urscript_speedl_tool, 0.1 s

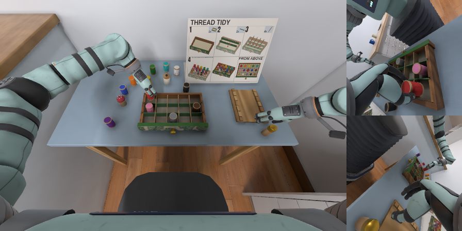R 356 420 227, 10 97 23, -99 7 13, 42, tips 13 12 105, 18 67 105, 3 66 105. L -111 435 387, 12 97 22, -71 -8 70, 28, tips 13 -18 104, 18 -60 106, 4 -59 105. Base. Head 0 52. Camera 531, 0 86 51, 100 0 0

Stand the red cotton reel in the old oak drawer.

speedl(in_tool([-0.005, -0.150, 0.028, 0.12, 0.03, 0.44]), a=5) # right
rq_move(120) # right
set_thumb([0.000, 0.000, 0.000]) # right
set_index([0.000, 0.000, 0.000]) # right
set_middle([0.000, 0.000, 0.000]) # right
speedl(in_tool([0.000, 0.000, 0.000, 0.00, 0.00, 0.00]), a=5) # left
rq_move(213) # left
set_thumb([0.000, 0.000, 0.000]) # left
set_index([0.000, 0.000, 0.000]) # left
set_middle([0.000, 0.000, 0.000]) # left
set_base([0.000, 0.000, 0.00])
set_head([0.00, 0.00])
